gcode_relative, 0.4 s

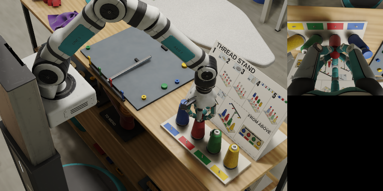R 468 -353 982, 0 -1 -100, 79 62 0, 20, tips 0 -20 145, 18 -6 145, 10 14 146, -10 14 145, -17 -6 145. Base. Camera -344 -1069 2259, 41 54 -74, 80 -60 0

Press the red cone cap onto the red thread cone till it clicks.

G91 G1 X0.2 Y-0.4 Z0.2 A0.0 B0.0 C0.0 S19.3
M100 (thumb) 0.0 -0.5 1.0
M100 (index) 0.4 1.6 0.1
M100 (middle) -1.2 -0.3 -1.6
M100 (ring) 0.2 0.0 -1.1
